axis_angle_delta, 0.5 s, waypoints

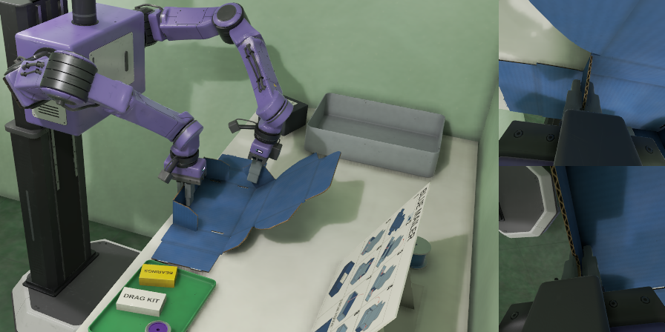R 415 -120 778, -1 12 -99, 99 12 0, 7. L 538 30 802, -19 -2 -98, 12 -99 0, 6. Base. Camera 1028 -1306 1670, -30 81 -51, 92 39 7

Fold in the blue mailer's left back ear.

right position: 0.6 2.5 -0.2; rotation: 0.04 0.01 1.00 3.2; gripper: 0.0
left position: -1.9 3.0 -0.8; rotation: 0.17 -0.98 0.13 24.9; gripper: 0.0
base: 0.0 0.0 0.0
